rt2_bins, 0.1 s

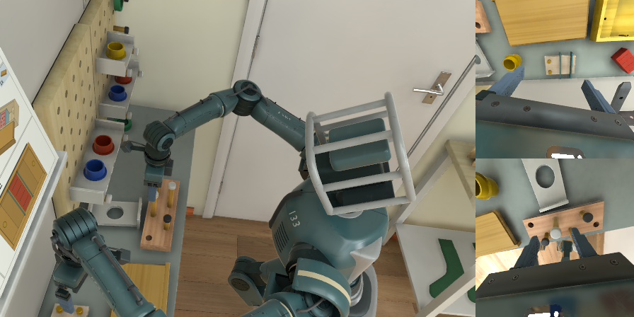R 505 -27 165, 2 1 -100, 27 -96 0, 61. L 511 328 243, 0 0 -100, 0 100 0, 110. Base. Camera 228 693 1133, 6 -69 -72, -94 -28 18

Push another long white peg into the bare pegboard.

0 128 128 128 128 128 128 113 128 128 128 128 128 128 0 128 128 128
